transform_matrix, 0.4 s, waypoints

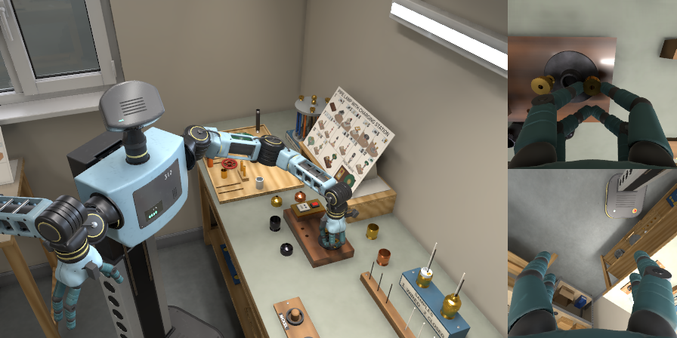R 271 -390 424, 0 0 -100, 0 100 0, 112, tips 19 -66 131, 19 66 131, -19 66 131, -19 -66 131. L 549 350 72, 0 0 -100, 76 -65 0, 18, tips 19 17 130, 19 -18 131, -19 -7 127, -19 4 127. Base. Camera 854 -699 1175, -41 69 -59, 86 51 0
right matrix: -1.000 -0.001 -0.002 0.271 -0.001 1.000 0.002 -0.390 0.002 0.002 -1.000 0.424; gripper: 0.112; thumb: 0.019 -0.066 0.131; index: 0.019 0.066 0.131; middle: -0.019 0.066 0.131; ring: -0.019 -0.066 0.131
left matrix: 0.645 0.764 -0.002 0.549 0.764 -0.645 0.003 0.350 0.001 -0.003 -1.000 0.072; gripper: 0.018; thumb: 0.019 0.017 0.130; index: 0.019 -0.018 0.131; middle: -0.019 -0.007 0.127; ring: -0.019 0.004 0.127
base: 0.000 0.000 0.000

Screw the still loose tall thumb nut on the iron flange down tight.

right matrix: -1.000 -0.001 -0.002 0.271 -0.001 1.000 0.000 -0.389 0.002 0.000 -1.000 0.424
left matrix: 0.763 0.646 -0.002 0.547 0.646 -0.763 0.003 0.353 0.001 -0.004 -1.000 0.073; gripper: 0.003; thumb: 0.019 0.004 0.125; index: 0.018 0.006 0.120; middle: -0.019 0.003 0.122; ring: -0.019 -0.005 0.122
